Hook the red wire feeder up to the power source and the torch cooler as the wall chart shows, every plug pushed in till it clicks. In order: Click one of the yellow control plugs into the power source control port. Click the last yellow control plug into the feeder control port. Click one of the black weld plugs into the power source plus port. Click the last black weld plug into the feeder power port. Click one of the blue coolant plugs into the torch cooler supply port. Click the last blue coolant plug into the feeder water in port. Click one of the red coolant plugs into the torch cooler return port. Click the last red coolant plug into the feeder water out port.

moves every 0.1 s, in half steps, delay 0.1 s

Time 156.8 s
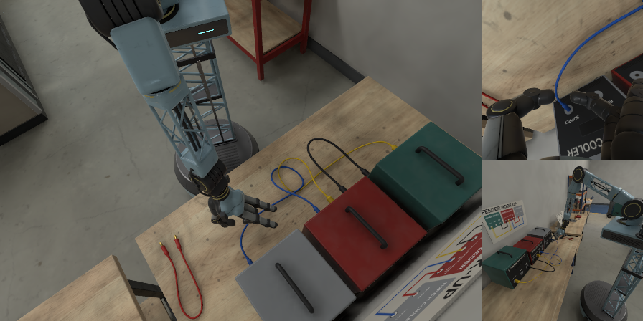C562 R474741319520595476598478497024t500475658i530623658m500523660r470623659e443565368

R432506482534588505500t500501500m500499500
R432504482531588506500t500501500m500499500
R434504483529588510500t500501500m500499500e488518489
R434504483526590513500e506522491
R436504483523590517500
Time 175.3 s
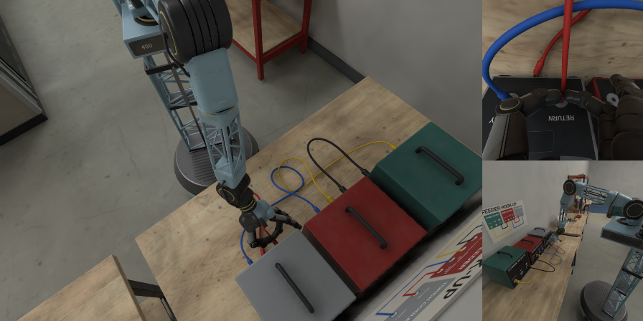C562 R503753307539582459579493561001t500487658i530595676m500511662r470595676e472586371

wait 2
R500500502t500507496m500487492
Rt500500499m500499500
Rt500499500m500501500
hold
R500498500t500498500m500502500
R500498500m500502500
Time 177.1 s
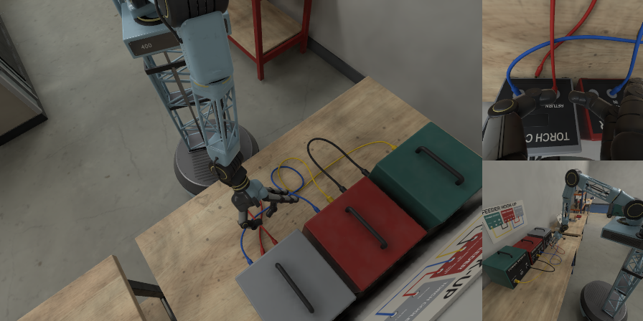C562 R497741324536586463580492560020t500477657i530620661m500520660r470621660e473570378

R481520594518500510500r500503497
R481528592516502509500
R484546580515502507500
R486562567513500507500
R490570541
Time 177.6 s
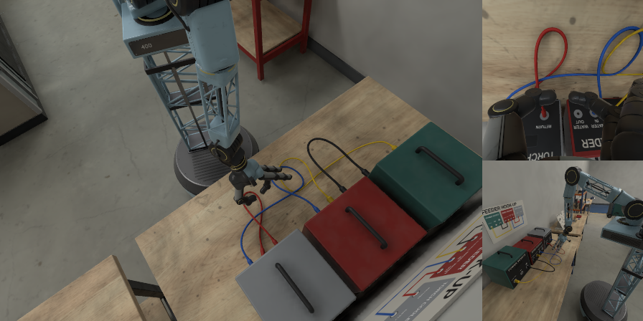C562 R493747347530592474581490558020t500477657i530623658m500520660r470625657e477569381

R494564519
R498546508502500500500
R500528502
R500512500i500502498
hold
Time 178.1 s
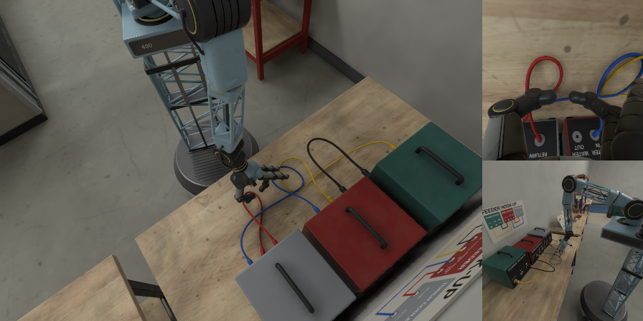C562 R491760353528593478581489558020t500477657i530623658m500520660r470625657e481581378

hold
hold
hold
R498514500503504496500
R498528500503508495500e477528475
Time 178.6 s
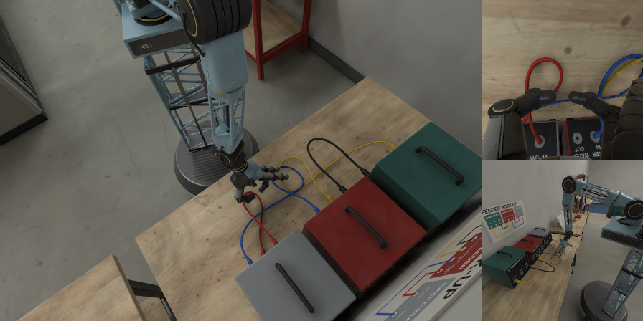C562 R491761353528593478581489558020t500477657i530623659m500520660r470625657e482581378

R498540500e482538476
R500538500e498538487
R502530502e507532495
R500520502e505522497
R498512500e499512496
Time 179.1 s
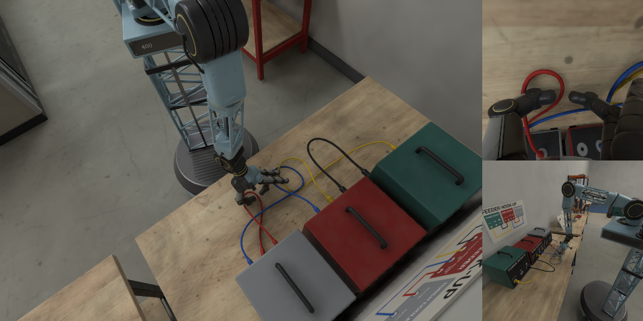C562 R491770353529593478582487555020t500477657i530623659m500520660r470625657e479589374

Re498506498
Re502502500
hold
hold
hold
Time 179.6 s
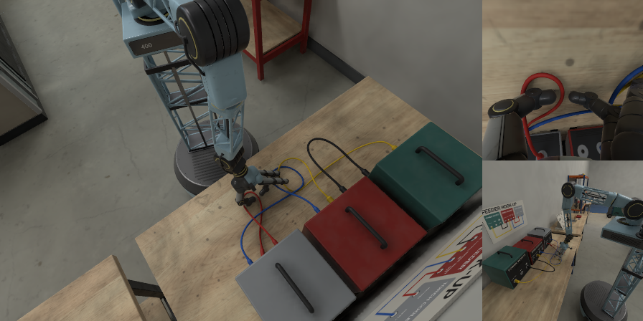C562 R491771353530593478582487555020t500477657i530623659m500520660r470625657e480591374

R500500500
Rt500503501i500502498m500496500
Rt500505501m500495500
Rm500495500
Rt500504500m500495500
Rt500504500m500495500
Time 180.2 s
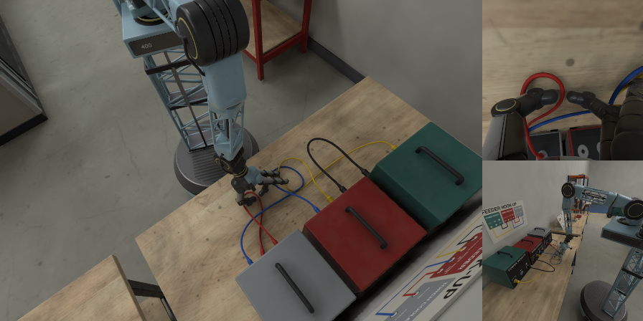C562 R491771353529593478582487555012t500481658i530622659m500516660r470625657e480591374

Rm500495500
Rt500504500m500495500
Rt500504500m500495500
Rt500505499m500494499
Rt500505499m500494499
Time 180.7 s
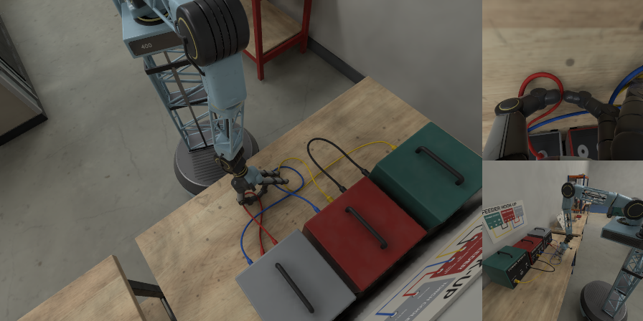C562 R491771353530593478582487555002t500485659i530622659m500510661r470625657e480591374

Rt500503497i500502498m500494496r500499501
Rt500508495i500499501m500487492r500494505
Rt500513491i500496504m500479486r500493506
Rt500513492i500492506r500493506
Rt500509494i500491507m500486491r500492506
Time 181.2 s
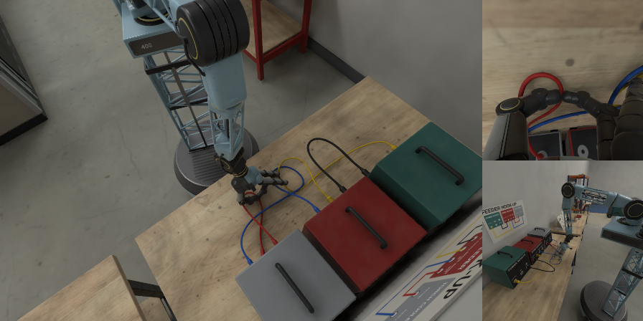C562 R491771353530593478582487555000t500487658i530619662m500508660r470619661e480591374

Rt500507496i500492506m500489494r500492506
Ri500492505r500492506
Ri500494504r500492505
Ri500495503r500492505
Rt500509495i500493504m500487492r500493504
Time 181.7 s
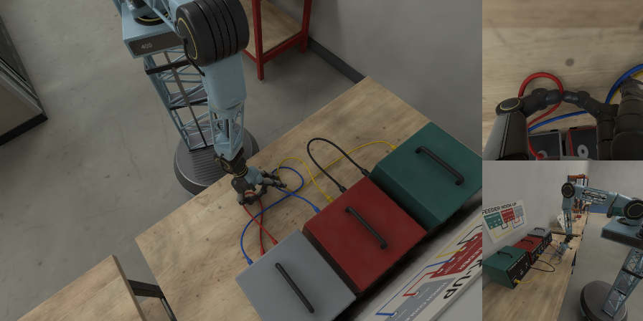C562 R491771353530593478582487555000t500487658i530609669m500508661r470608670e480591374

Rt500510494i500494503m500485490r500492504
R500500500500500500500t500512493i500494503m500482489
Rt500513492i500493504m500480487r500495503
Rt500514491i500492504m500479485r500495502
Rt500515490i500492504m500477484
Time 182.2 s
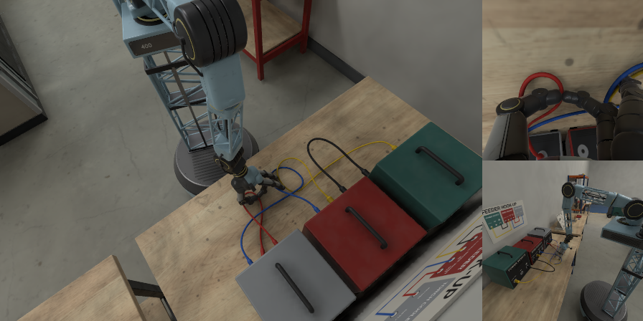C562 R491771353530593479582486555000t500487658i530605671m500508660r470599675e479591373

hold
Ri500492504r500498501
Ri500492504
R498498500500498500500
R496492501503492496500i500492504
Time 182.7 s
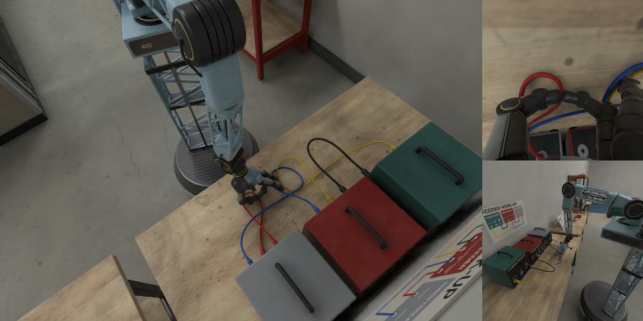C562 R491770353530593479582485555000t500487658i530603672m500508660r470595676e478590373

R491484504506484493500i500492504
R488478508506476491500e425480466
R486474509508470491500i500498501e410480463
R485478511508464491500
R484482509507462493500
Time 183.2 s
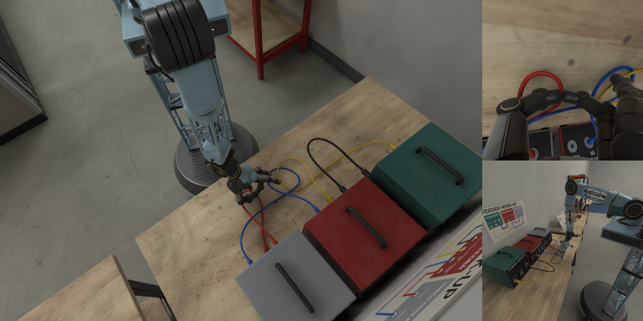C562 R489766355538592490571478567000t500487658i530595676m500508660r470594677e465587367

R480490506505462497500
R483496505502462498500
R483500505500462500500
R483502505500462500500
R481502504500462500500
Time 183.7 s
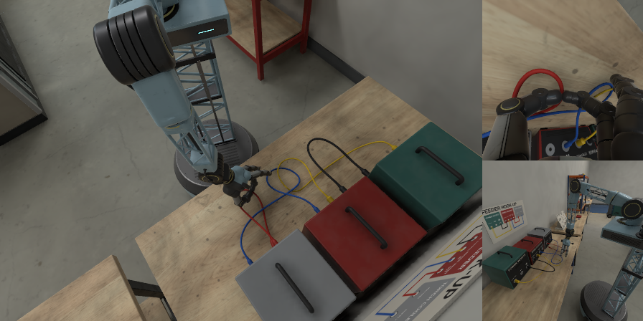C562 R485764357541591505544475586000t500487658i530595676m500508660r470594677e446586360

R483502505500462500500
R483502503498462502500
R484502501498462502500
R482502498498464502500
R482502496498464502500
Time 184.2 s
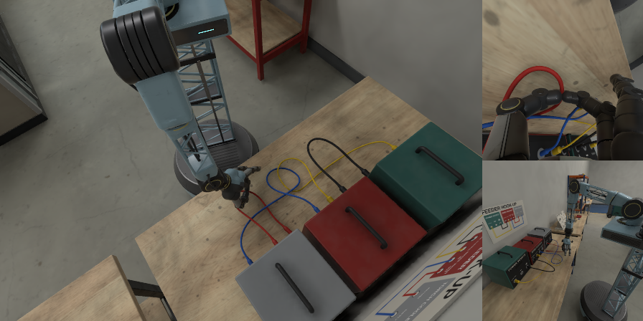C562 R481765358537591517514477596000t500487658i530595676m500508660r470594677e448587361

R482504496496462501500
R483504494496462499500
R483504494496462499500
R481504494498462502500
R481506492496462501500
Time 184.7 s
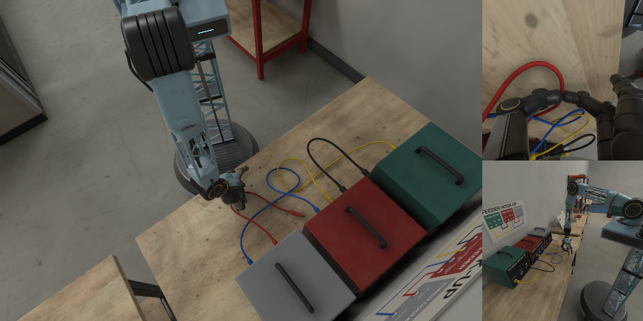C562 R476766357531592525482480596000t500487658i530595676m500508661r470594677e455588363

R482506490498464500500
R479506483496464499500
R478506479498462500500t500513491i500499500m500479485
R480508480496462499500t500514491m500478485
R479508481498462500500m500477484
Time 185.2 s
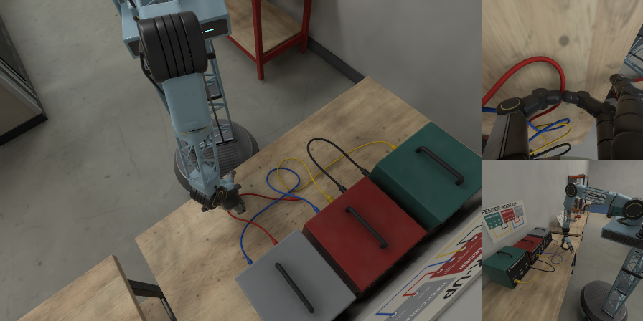C562 R470767353522592531452482586000t500487658i530594677m500508661r470594677e461591364

R477508481498464500500i500501500e506516499
R478506477498464500500m500479485
R479506473498462500500t500511493i500499500m500482488r500499500
R481506472498462498500t500508495i500497501m500486492r500498501
R481506472498462498500t500507496i500498501m500488493r500499500
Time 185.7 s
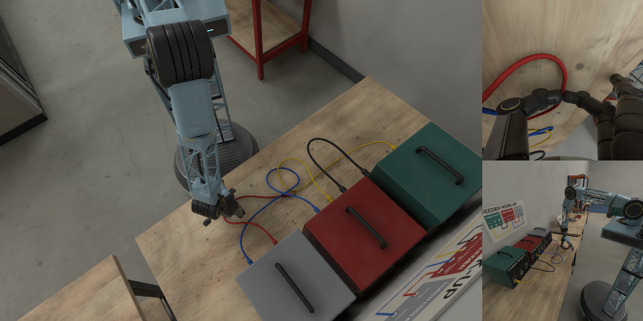C562 R465769348512593535427485566000t500487658i530594676m500508661r470593677e463596364

R483506472498466500500t500508495i500499500m500486491
R486506477498474500500t500510494i500499501m500484489r500501499
R492506488498484498500t500512493m500481488e511510504
R495504495t500513492m500479486e506508501
Rt500514491m500477484r500501500e502502500
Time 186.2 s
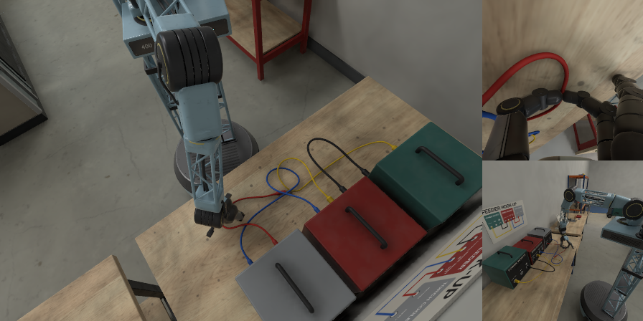C562 R461770343505593537414485549000t500487658i530598675m500508661r470593676e466600365

Rt500515490m500476483
hold
Rt500514491i500497501m500477484
R500502500t500509493i500503498m500484488r500507497
R500500500t500499497i500511493m500499495r500517491
Rt500491500i500523486m500511499r500527483
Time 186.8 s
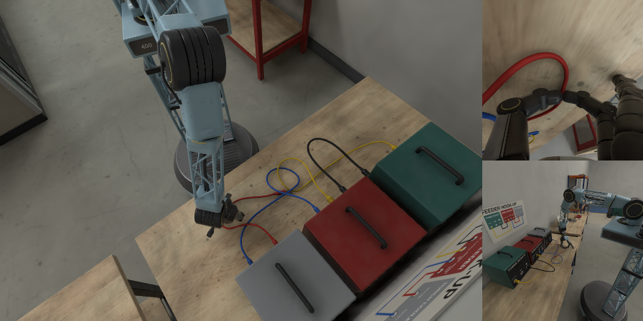C562 R461770343504593537414485549000t500488658i530598674m500508661r470596676e468600365

Rt500489500i500518488m500513499r500522485
R500498500t500489501i500514489m500511500r500514489
R500494500t500494500i500505495m500506500r500506495
R502476502t500498500i500507494m500501500
R505454503t500501500m500499500
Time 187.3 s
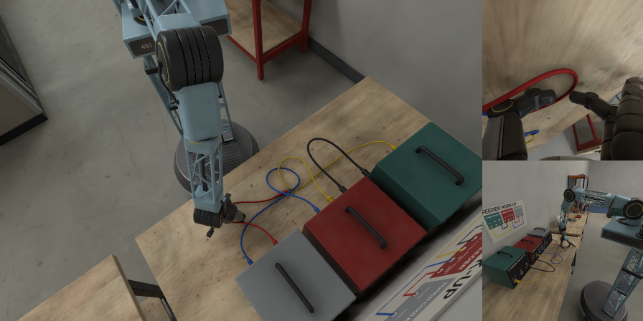C562 R461769343506593536414486549022t500476658i530617663m500522660r470623658e467600365

R518436504500508500500
R530430504502518498500i500505496
R538440506505528497500e490446510
R540458506505534495500i500502498
R538474506506536493500
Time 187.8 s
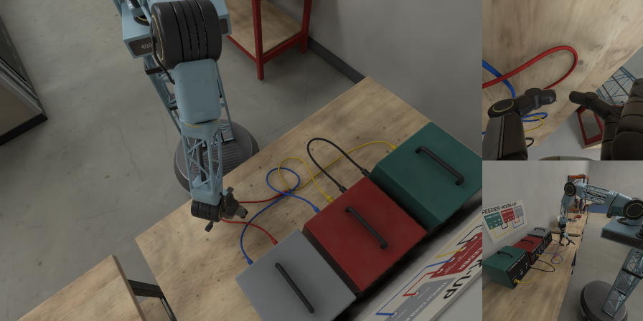C562 R467755344510593536419487558021t500477658i530624658m500521660r470625657e467587368

R540480506506536493500
R540486506506538493500
R540490504504538493500
R540494504504536493500
R540496504502536492500
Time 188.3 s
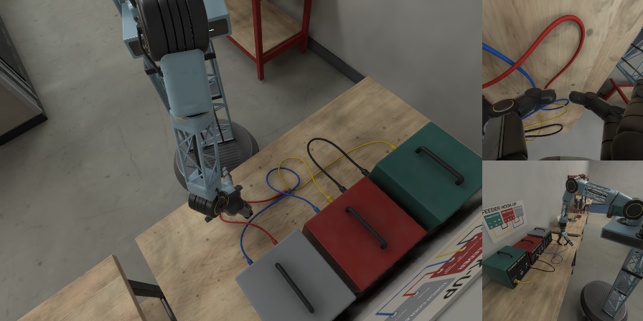C562 R477751345526590533441487580021t500477658i530625657m500521660r470625657e463582368

R540498506502536492500
R540498506502538492500
R542498506502538492500
R546498505502536492500
R546498505499532494500
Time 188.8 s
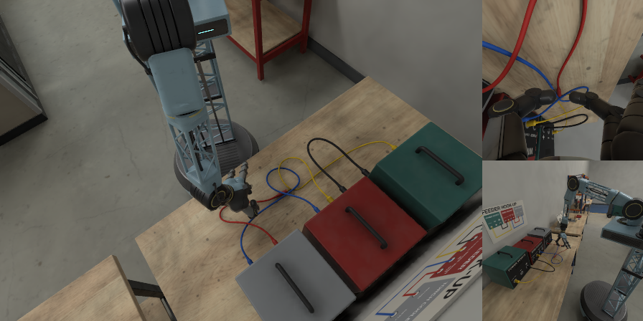C562 R488750346541588524469488594021t500477658i530625657m500521660r470625657e457579366

R542498504499526494500
R534498505499520496500
R524498505499512496500
R514498503500506498500
R506500499
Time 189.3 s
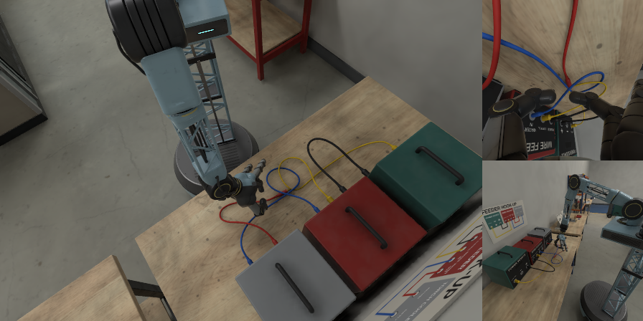C562 R497750347548586515489489599021t500477658i530625657m500521660r470625657e454578365

hold
R500500500
hold
hold
hold
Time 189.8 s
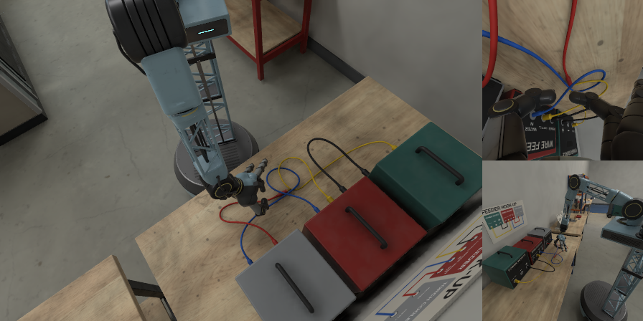C562 R498750347549586515490489599021t500477658i530625657m500521660r470625657e454578365

R505512505498492500500
R510522510498482502500
R516532513498472502500
R518532514497464504500
R516534513495462503500
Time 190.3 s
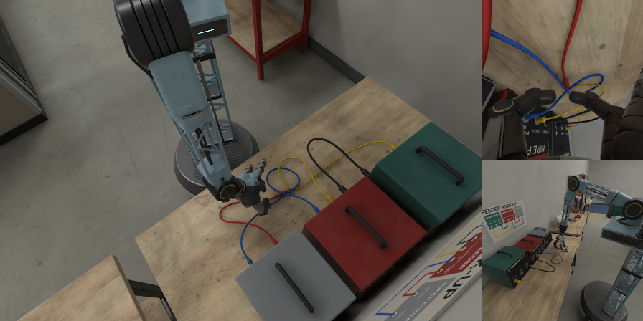C562 R500753348547587519479490597021t500477658i530625657m500521660r470625657e458582366

R516530511496462501500
R514530513498468502500e532534504
R514524511498472502500
R511520508498480502500
R509514506498488500500
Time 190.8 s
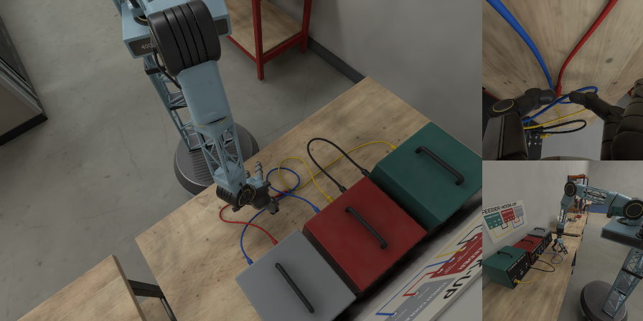C562 R503761352538588529451492587021t500477658i530625657m500521660r470625657e467590367

R503510505498494500500
hold
hold
hold
R502514500
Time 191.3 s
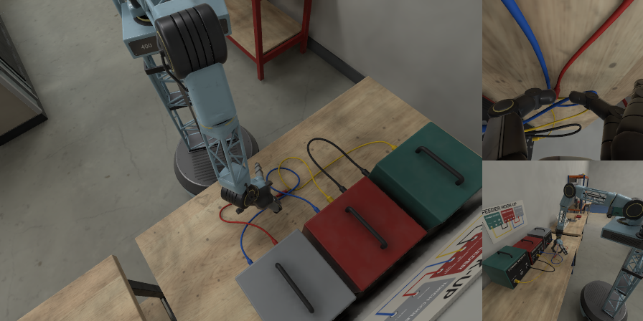C562 R504763353536588530446493584021t500477658i530625657m500521660r470625657e469592368

R502528500
R504532501
R508524502
R517516508
R524508511
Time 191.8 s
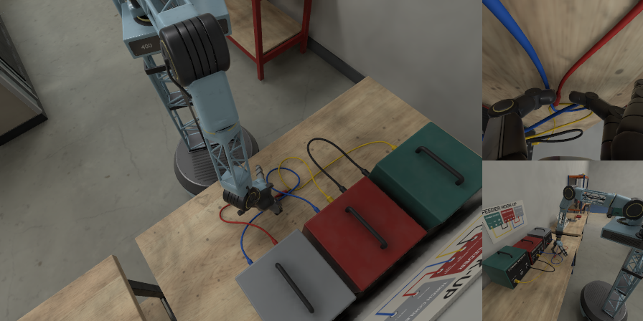C562 R505768353536588531446493584021t500477658i530625657m500521660r470625657e470597367

R528504512
R524502511
R519502508
R511502504
R505504503m500499500
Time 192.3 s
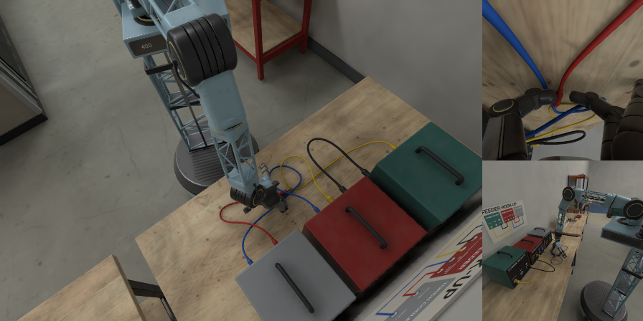C562 R511770355536588530446493584021t500477658i530625657m500522660r470625657e473599368

hold
Rm500498500
Rt500499501
hold
R500502500t500503500m500496499
R500502498t500504500m500494499
hold
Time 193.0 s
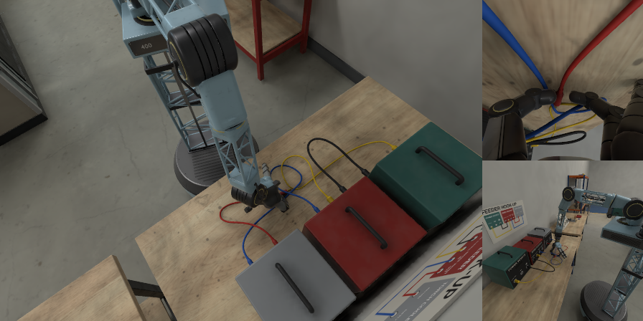C562 R511770355536588530446494584020t500477657i530625657m500521661r470625657e473599368

Rt500504501m500495500
R500500500m500495500
Rt500503501m500495500
Rt500504500m500494499
R500502502t500504499m500494499
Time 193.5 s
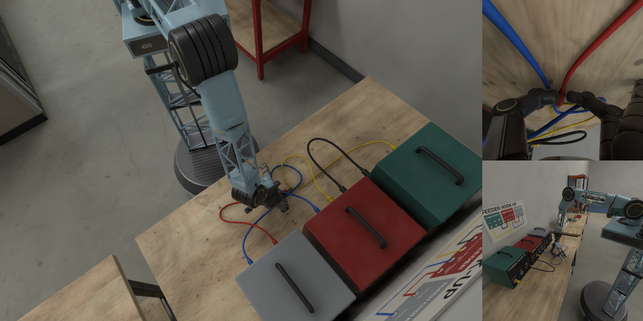C562 R512770355536588530446494584010t500482658i530625657m500515661r470625657e474599369

Rt500500499m500499499
Rt500505497i500497503m500490495r500498501
Rt500510494i500493506m500482489r500495504
Rt500514492i500493506m500476485r500493506
Ri500492506r500492506
